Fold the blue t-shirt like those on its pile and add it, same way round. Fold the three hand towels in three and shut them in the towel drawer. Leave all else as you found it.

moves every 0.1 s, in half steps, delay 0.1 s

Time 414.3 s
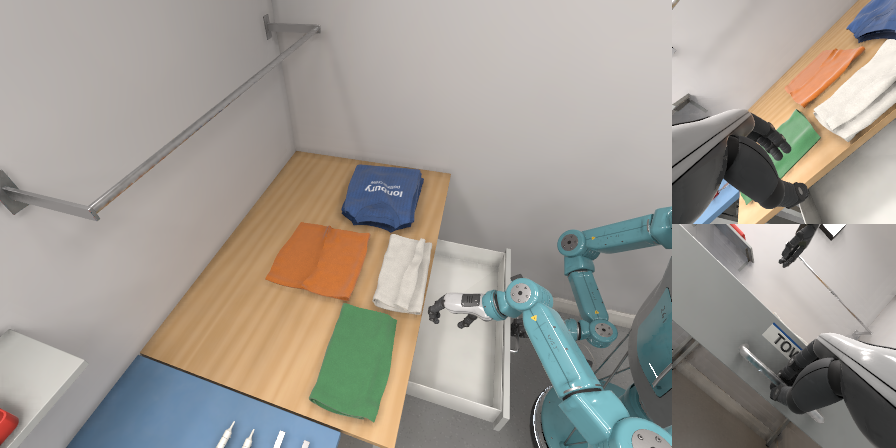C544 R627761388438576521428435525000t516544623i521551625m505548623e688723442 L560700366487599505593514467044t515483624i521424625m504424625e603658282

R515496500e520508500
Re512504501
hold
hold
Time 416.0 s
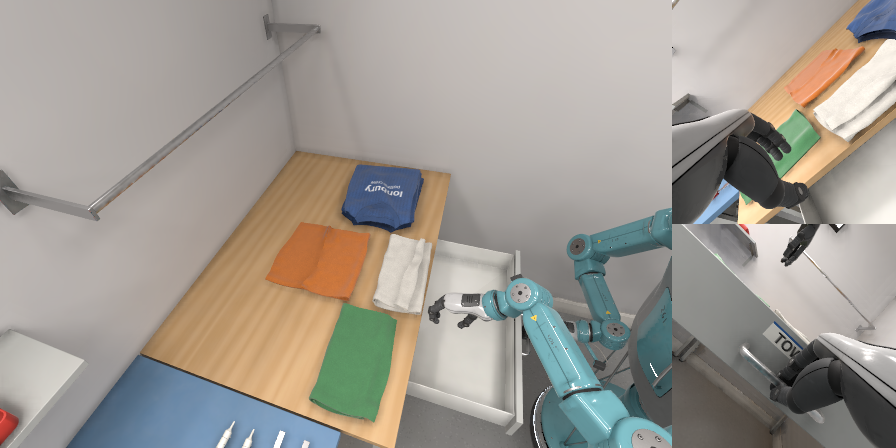C544 R634761386442579520425439526000t516543623i521551625m506548622e695726441 L560700366487599505593514467044t515483624i521424625m504424625e603658282

R513498499
R512498497501500497500e515504500
R510498498e522506499
R510498498499498498500e520506500
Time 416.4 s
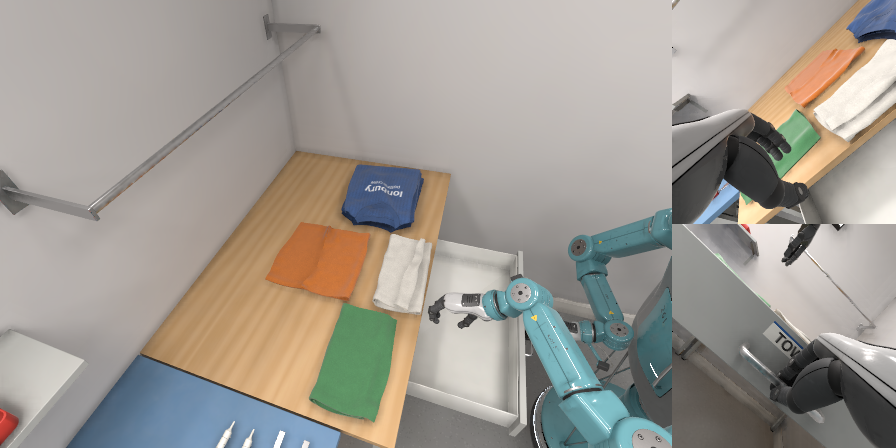C544 R636761385444580520424440527000t516543623i521551625m506548622e697727440 L560700366487599505593514467044t515483624i521424625m504424625e603658282

hold
R504498500499500498500
R503498501
hold
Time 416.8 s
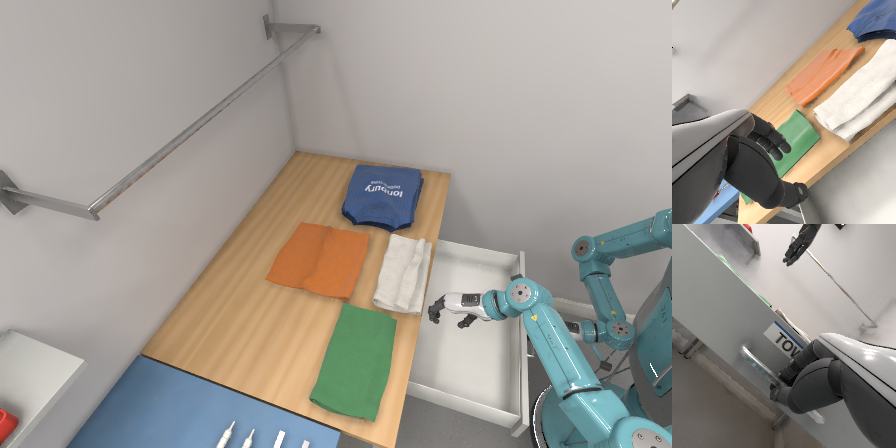C544 R637761384445581519424441527000t516543623i521551625m506548622e699728440 L560700366487599505593514467044t515483624i521424625m504424625e603658282

Rt502523489i498480489m499496497
Rt501508497i499493497m500498499
Rt500499500i500501500m500501500
Rt500499500m501501500
R503498501t500499500i500501500m500502500
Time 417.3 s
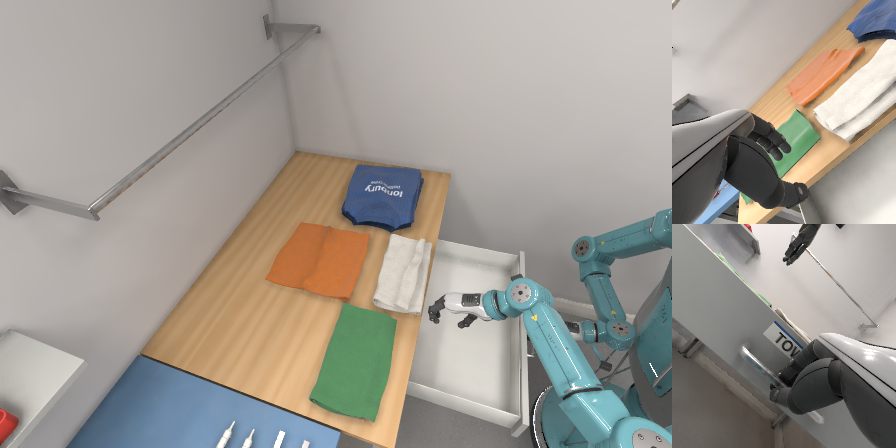C544 R637761385445581519424441527000t516541624i521553625m506549623e699728440 L560700366487599505593514467044t515483624i521424625m504424625e603658282

Rt500498500i500501500m500502500
Rt500495500i500507500m500506500
Rt499487500i500516500m500515501
Rt499486500i500514500m499519501
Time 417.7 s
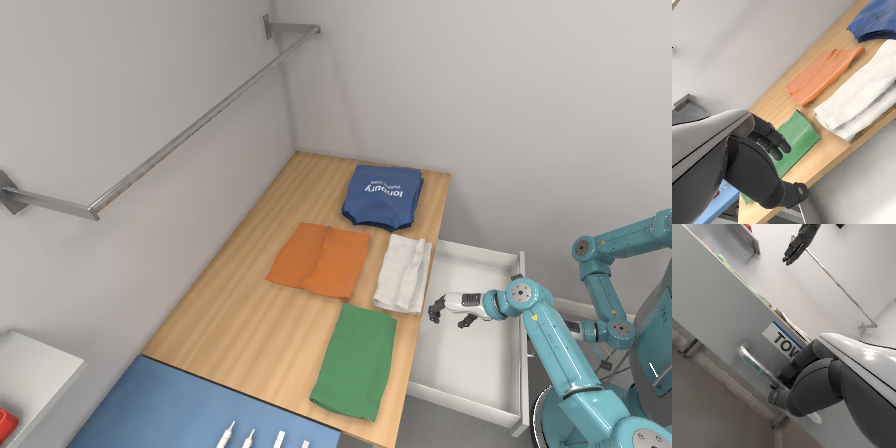C544 R638761385445581519424441527002t516537624i521557625m506554623e699728440 L561700366487599505593514467044t515483624i521424625m504424625e603658282

Rt500490501i500508500m499512502
Rm499504501
Rt500499500
Rm499502501
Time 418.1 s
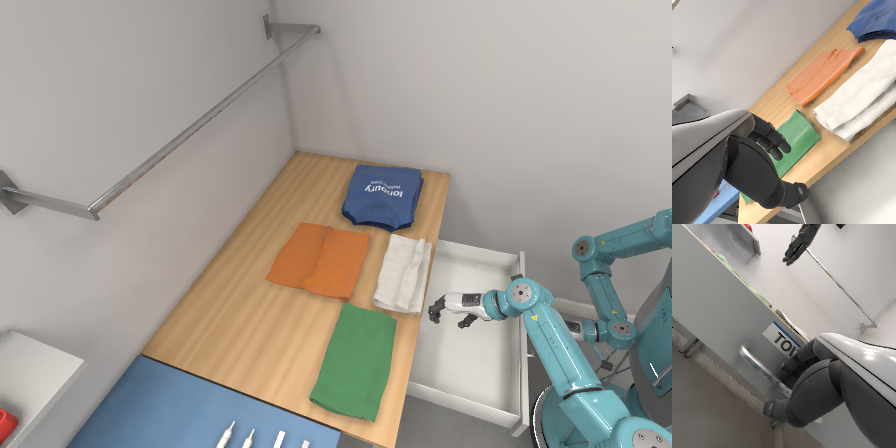C544 R638761384445581519423441527026t515526624i521568625m504566625e699728440 L561700366487599505593514467044t515483624i521424625m504424625e603658282

hold
R500500500m499503501
Rm499503501
hold
R500498500m499503501
hold
Rm500503501
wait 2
R498500501
R495500504 B499501500
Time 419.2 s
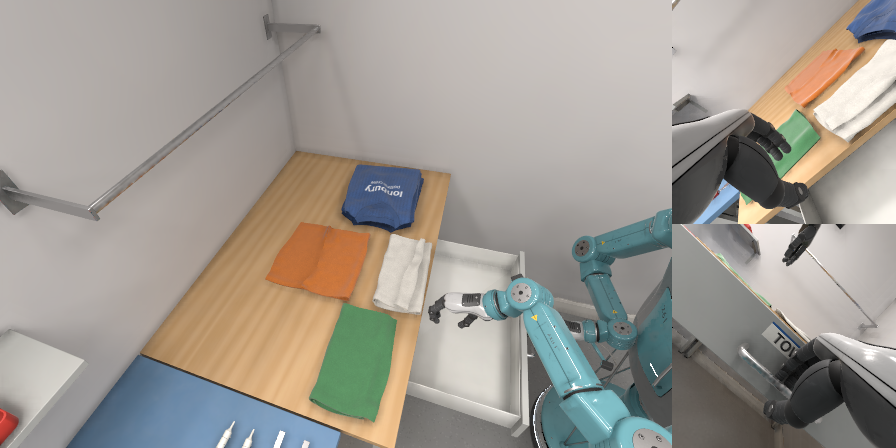C544 R638761384445581519423441527027t515526624i521568625m504568626e699728440 L561700366487599505593514467044t515483624i521424625m504424625e603658282

R493500508m501503500 B497502500
R492500510 B494503500
R488500512 B492504500
R487500515 B491505500
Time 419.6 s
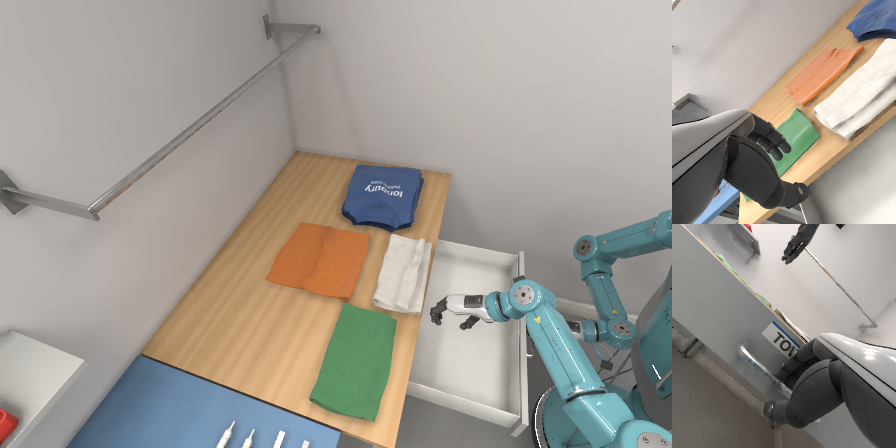C544 R638761385445581519423441527027t515526624i521568625m504569625e701727440 L562700364487599505593514467044t515483624i521424625m504424625e605658280

R484500518 B490506501
R482500519 B489506501
R481500520m500500501 B488507500
R480500523 B488507500
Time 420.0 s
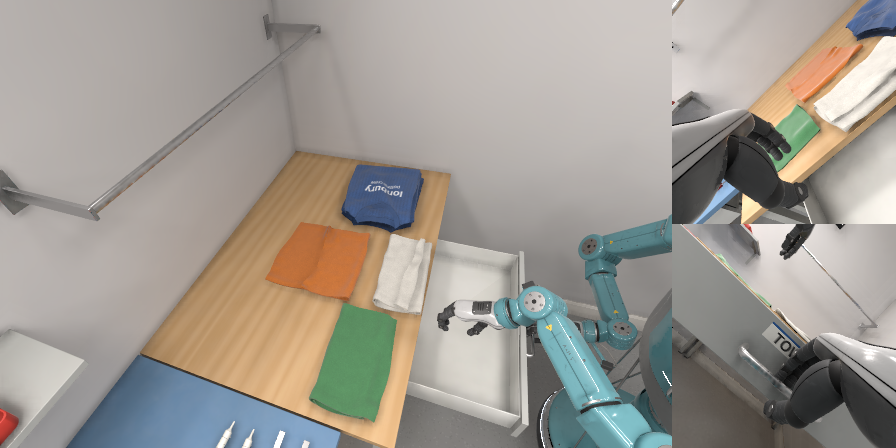C544 R638761384445581519423441527028t515526624i521568625m504570626e704725438 L566700359487599505593514467044t515483624i521424625m504424625e608658276

R480500524 B487507500
R479500525 B487508501
R480500524e490486518 B487508501
R480500523m499500499 B487507500
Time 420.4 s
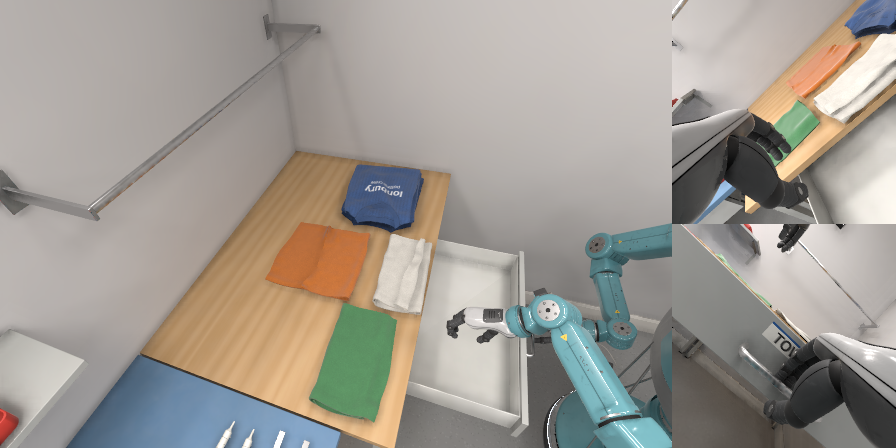C544 R638761384445581519423441526027t515526624i521568625m504569626e707722437 L570700354487599505593514467044t515483624i521424625m504424625e613658271

R481500522m499499499 B488507500
R483500521 B489506500
R484500518 B490506500
R488500517m501500500 B491505500
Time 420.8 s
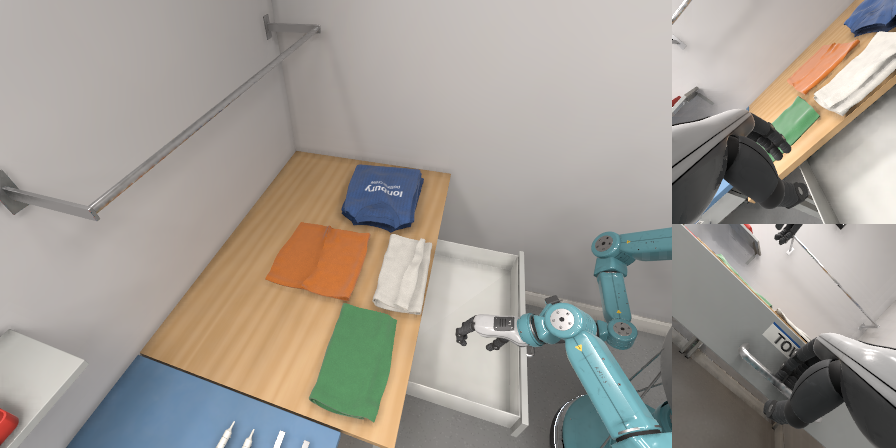C544 R638761384445581519423441526027t515526624i521568625m503568625e711720435 L574700349487599505593514467044t515483624i521424625m504424625e617658266

R490500511 B492504501
R492500510 B494503501
R494500507 B496502500
R495500504
